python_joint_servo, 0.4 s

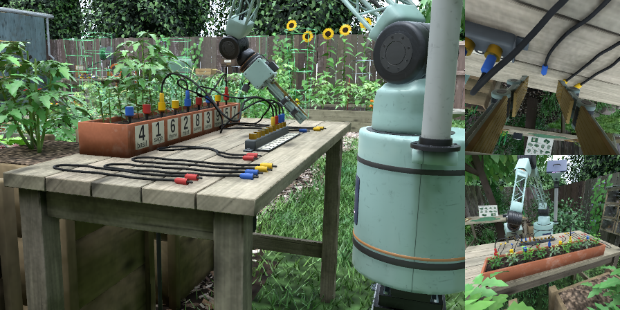R joints 35 44 108 -32 67 -21, 402 -469 62, -70 -11 -71, 16 -99 0, 58. Torso joints 33. Camera 20 1204 228, 35 -92 -18, -93 -36 1
arm.servo_j([0.617, 0.770, 1.883, -0.567, 1.173, -0.366])
arm.gripper.move(0.058)
torso.move(0.033)

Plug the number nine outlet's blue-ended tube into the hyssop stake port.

arm.servo_j([0.620, 0.798, 1.888, -0.577, 1.143, -0.347])
arm.gripper.move(0.027)
